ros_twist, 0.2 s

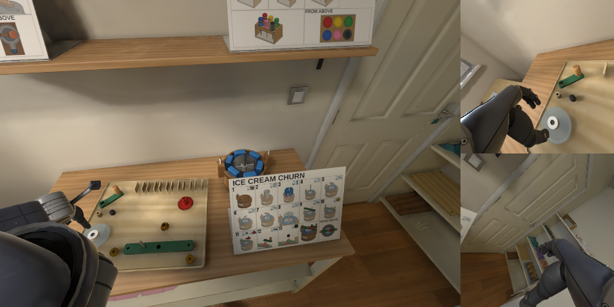R 357 -401 1280, 26 -33 -91, 89 -29 36, 96, tips 15 -12 123, 21 106 124, 4 106 125, -13 107 122, -28 104 102. L 254 602 988, 0 0 -100, -27 -96 0, 51, tips 15 -14 124, 23 -80 125, 6 -80 125, -10 -40 66, -22 -39 59. Base. Camera 110 22 1598, 69 20 -69, 28 -96 0

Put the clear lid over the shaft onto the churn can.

right_twist: {linear: {x: -0.001, y: 0.002, z: 0.001}, angular: {x: 0.00, y: 0.00, z: 0.00}}
right_gripper: {position: 0.096}
right_thumb: {thumb_x: 0.000, thumb_y: 0.000, thumb_z: 0.000}
right_index: {index_x: 0.000, index_y: 0.000, index_z: 0.000}
right_middle: {middle_x: 0.000, middle_y: 0.000, middle_z: 0.000}
right_ring: {ring_x: 0.000, ring_y: 0.000, ring_z: 0.000}
right_little: {little_x: 0.000, little_y: 0.000, little_z: 0.000}
left_twist: {linear: {x: -0.046, y: 0.053, z: -0.169}, angular: {x: -0.01, y: 0.00, z: 0.11}}
left_gripper: {position: 0.052}
left_thumb: {thumb_x: 0.000, thumb_y: 0.000, thumb_z: 0.000}
left_index: {index_x: 0.000, index_y: 0.000, index_z: 0.000}
left_middle: {middle_x: 0.000, middle_y: 0.000, middle_z: 0.000}
left_ring: {ring_x: 0.000, ring_y: 0.000, ring_z: 0.000}
left_little: {little_x: 0.000, little_y: 0.000, little_z: 0.000}
cmd_vel: {linear: {x: 0.000, y: 0.000}, angular: {z: 0.00}}
